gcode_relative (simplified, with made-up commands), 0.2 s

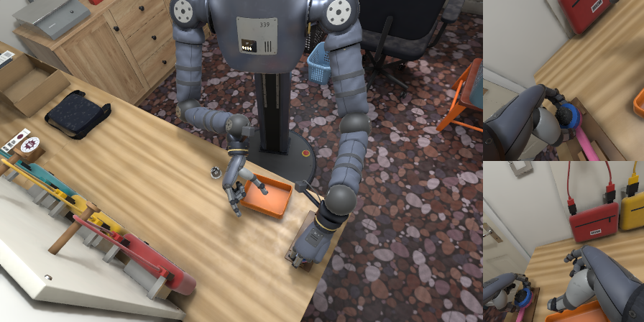R 569 61 140, 50 65 -58, 80 -61 0, 57, tips 15 -2 124, 15 96 126, 6 44 74, -10 40 66, -22 39 60. L 649 225 40, 0 0 -100, -88 48 0, 47, tips 16 -15 125, 24 -77 125, 5 -77 125, -10 -40 58, -21 -40 53. Base. Camera 866 193 871, -49 -22 -84, -23 97 -12

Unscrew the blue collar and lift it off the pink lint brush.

T1 G91 G1 X0.0 Y0.0 Z0.0 A0.0 B0.0 C0.0 S57.3
T2 G91 G1 X-0.2 Y0.7 Z0.2 A0.1 B0.2 C22.0 S31.8
T2 M100 (ring) 0.1 -0.7 -1.3
T2 M100 (little) -0.3 -0.8 -1.8
